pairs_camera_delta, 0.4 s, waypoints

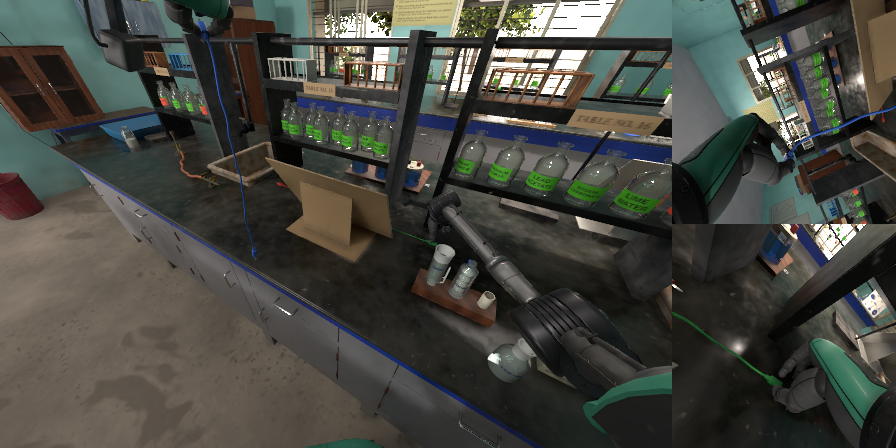R 334 43 769, 8 80 60, 53 -54 65, 6, tips 15 31 124, 16 60 125, 6 44 73, -10 40 65, -21 39 59. L -207 -306 351, -44 -26 86, -88 29 -36, 1, tips 15 -35 124, 16 -58 125, 7 -45 64, -10 -42 57, -22 -42 52. Base. Head -8 38. Camera 558, 0 -77 -63

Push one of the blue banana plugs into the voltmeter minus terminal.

R: position x=-5 y=+5 z=+7 grip=+3 thumb thumb_x=+0 thumb_y=-1 thumb_z=+0 index index_x=+0 index_y=+4 index_z=+0 middle middle_x=+0 middle_y=+0 middle_z=+1 ring ring_x=+0 ring_y=+0 ring_z=+1 little little_x=+0 little_y=+0 little_z=+0 | L: position x=+0 y=+0 z=+0 grip=-1 thumb thumb_x=+1 thumb_y=-7 thumb_z=-2 index index_x=+1 index_y=+7 index_z=-2 middle middle_x=+0 middle_y=+0 middle_z=-1 ring ring_x=+0 ring_y=+0 ring_z=+0 little little_x=+1 little_y=+0 little_z=+0 | base forward=+0 left=+0 turn_left=+0.0
